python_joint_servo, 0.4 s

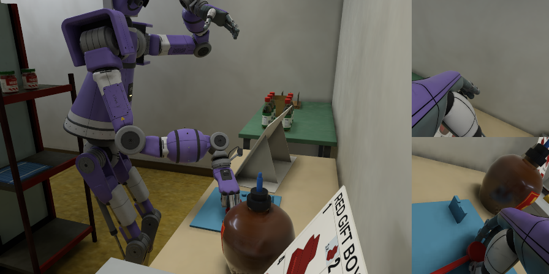R joints 27 13 -22 81 -20 -88 91, 444 -263 36, 0 -1 -100, 33 -94 0, 32, tips 16 25 124, 24 73 125, 6 71 124, -10 40 63. L joints 96 42 -39 134 71 -93 118, 397 30 607, 15 -77 -63, -96 -27 11, 96, tips 15 12 123, 21 -106 124, 4 -106 125, -13 -107 122. Torso joints 508. Base. Camera 457 -1159 572, -10 95 -30, 100 10 -1
right.servo_j([0.469, 0.235, -0.386, 1.419, -0.354, -1.544, 1.582])
right.gripper.move(0.032)
right.move_thumb(0.016, 0.025, 0.124)
right.move_index(0.024, 0.073, 0.125)
right.move_middle(0.006, 0.071, 0.124)
right.move_ring(-0.010, 0.040, 0.063)
left.servo_j([1.683, 0.728, -0.687, 2.332, 1.245, -1.630, 2.052])
left.gripper.move(0.096)
left.move_thumb(0.015, 0.012, 0.123)
left.move_index(0.021, -0.106, 0.124)
left.move_middle(0.004, -0.106, 0.125)
left.move_ring(-0.013, -0.107, 0.122)
torso.move(0.508)
base.move(0.000, 0.000, 0.000)

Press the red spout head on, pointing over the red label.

right.gripper.move(0.017)
right.move_thumb(0.019, 0.064, 0.107)
right.move_index(0.021, 0.048, 0.118)
right.move_middle(0.006, 0.051, 0.117)
right.move_ring(-0.010, 0.041, 0.059)
